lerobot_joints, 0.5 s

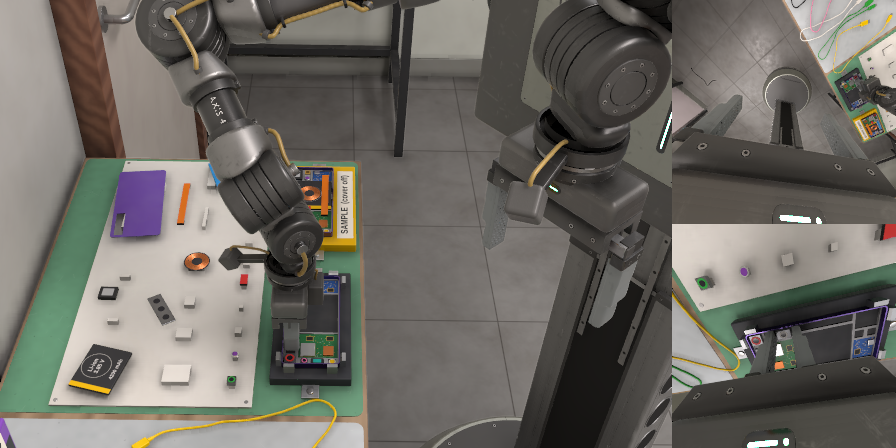R joints 75 36 -119 114 -59 -26 25, 375 -250 30, 0 0 -100, -64 -77 0, 23. L joints 129 21 -93 129 -74 35 -157, 368 121 445, 0 0 -100, 0 -100 0, 110. Torso joints 865. Base. Camera 840 398 957, -48 -57 -67, -77 63 1
{"right_j1.pos": 75.2, "right_j2.pos": 35.5, "right_j3.pos": -119.3, "right_j4.pos": 114.4, "right_j5.pos": -58.8, "right_j6.pos": -25.9, "right_j7.pos": 24.6, "right_grip.pos": 21, "left_j1.pos": 128.8, "left_j2.pos": 21.0, "left_j3.pos": -92.9, "left_j4.pos": 129.4, "left_j5.pos": -73.9, "left_j6.pos": 34.7, "left_j7.pos": -157.5, "left_grip.pos": 100, "t1.pos": 864.8, "forward.pos": 0.0, "left.pos": 0.0, "turn_left.pos": 0.0}

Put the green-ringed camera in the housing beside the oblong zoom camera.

{"right_j1.pos": 77.1, "right_j2.pos": 35.7, "right_j3.pos": -118.6, "right_j4.pos": 115.4, "right_j5.pos": -60.5, "right_j6.pos": -24.3, "right_j7.pos": 25.8, "right_grip.pos": 18, "left_j1.pos": 128.8, "left_j2.pos": 21.0, "left_j3.pos": -92.9, "left_j4.pos": 129.4, "left_j5.pos": -73.9, "left_j6.pos": 34.7, "left_j7.pos": -157.5, "left_grip.pos": 100, "t1.pos": 864.8, "forward.pos": 0.1, "left.pos": 0.0, "turn_left.pos": 0.0}
